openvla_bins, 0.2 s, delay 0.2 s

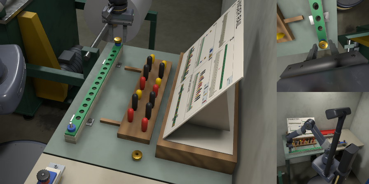R -79 -211 1225, -4 74 67, -99 -12 8, 40. Base. Camera 745, 4 -74 -67

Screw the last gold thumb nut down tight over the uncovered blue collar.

133 136 101 129 110 112 104 128 128 128
